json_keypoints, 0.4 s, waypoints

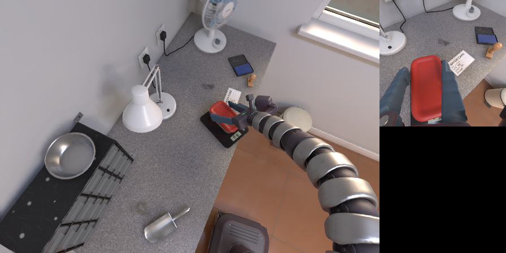R 701 440 1019, 54 53 -66, 77 -63 12, 98. Camera 177 525 1874, 38 7 -92, 30 -95 5
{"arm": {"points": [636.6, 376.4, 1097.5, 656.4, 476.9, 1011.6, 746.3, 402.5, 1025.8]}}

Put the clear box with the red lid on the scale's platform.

{"arm": {"points": [637.3, 380.9, 1082.7, 659.9, 478.9, 997.3, 744.0, 409.5, 1010.4]}}
